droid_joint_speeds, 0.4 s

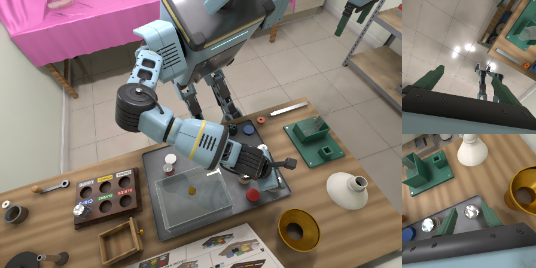R joints -40 143 56 85 130 -40 145, 637 -157 96, 25 52 -82, 89 -46 -1, 56. L joints 19 122 32 113 126 -93 36, 395 366 282, 0 0 -100, 0 -100 0, 110. Torso joints 367. Base. Camera 733 -456 769, -47 24 -85, 55 83 -8

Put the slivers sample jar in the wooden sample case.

[-0.03, 0.02, 0.00, -0.02, 0.00, 0.02, -0.01, 0.49, 0.00, 0.00, 0.00, 0.00, 0.00, 0.00, 0.00, 0.00, 0.000, 0.000, 0.000, 0.000]
